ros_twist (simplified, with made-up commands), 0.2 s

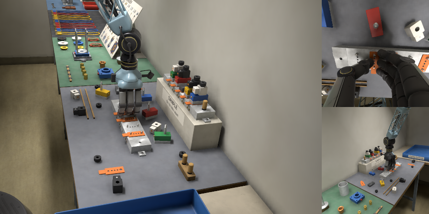R 621 -298 54, 0 1 -100, -38 -92 -1, 7, tips 0 -16 176, 30 14 178, 0 14 178, -30 14 178. Camera -73 -1199 681, 62 63 -47, 74 -66 9

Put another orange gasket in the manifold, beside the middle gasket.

twist: {linear: {x: 0.000, y: 0.000, z: 0.000}, angular: {x: 0.00, y: 0.00, z: 0.00}}
gripper: {position: 0.017}
thumb: {thumb_x: 0.000, thumb_y: -0.040, thumb_z: 0.009}
index: {index_x: 0.000, index_y: 0.027, index_z: 0.003}
middle: {middle_x: 0.000, middle_y: 0.022, middle_z: 0.003}
ring: {ring_x: 0.000, ring_y: 0.032, ring_z: 0.004}
